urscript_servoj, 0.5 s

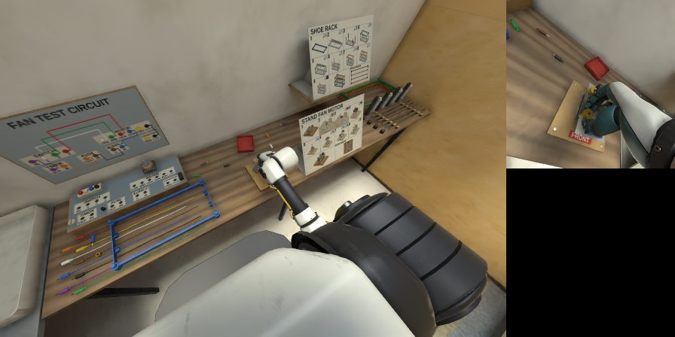R joints -5 16 110 9 -69 11, 422 -307 894, 0 0 -100, 100 -10 0, 19, tips 15 30 125, 24 64 126, 6 64 125, -10 40 66, -21 39 60. Torso joints 459. Base. Head -29 55. Camera 53 -37 1553, 50 -28 -82, -49 -87 0
servoj([-0.0814, 0.2706, 1.9225, 0.1550, -1.1981, 0.1999])
rq_move(203)
set_thumb([0.015, 0.030, 0.125])
set_index([0.024, 0.064, 0.126])
set_middle([0.006, 0.064, 0.125])
set_ring([-0.010, 0.040, 0.066])
set_little([-0.021, 0.039, 0.060])
set_torso([0.459])
set_base([0.000, 0.000, 0.0000])
set_head([-0.5075, 0.9578])

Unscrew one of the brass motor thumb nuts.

servoj([0.0151, 0.5475, 1.8066, 0.9395, -1.2633, -0.6382])
rq_move(255)
set_thumb([0.018, 0.059, 0.113])
set_index([0.021, 0.048, 0.120])
set_middle([0.005, 0.051, 0.119])
set_ring([-0.010, 0.040, 0.063])
set_little([-0.020, 0.039, 0.057])
set_base([0.000, 0.000, -0.0003])
